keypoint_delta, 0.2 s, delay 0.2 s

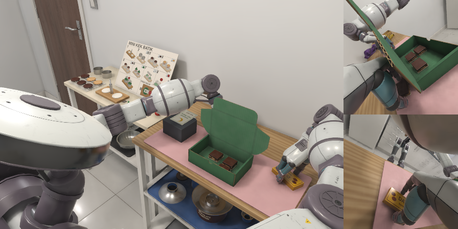R 429 722 713, -6 99 13, -92 0 -40, 39, tips 21 17 153, 22 99 155, 9 54 93. L 219 720 931, 2 100 0, -66 1 75, 36, tips 21 -19 153, 21 -97 155, 9 -54 92. Base. Camera 750, -1 53 85, 100 1 0

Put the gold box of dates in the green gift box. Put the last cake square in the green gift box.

R499500500496501498505501502t500503500i500498500m500500499 L500501500503500497497500503t500497500i500502500m500500500 B500500500
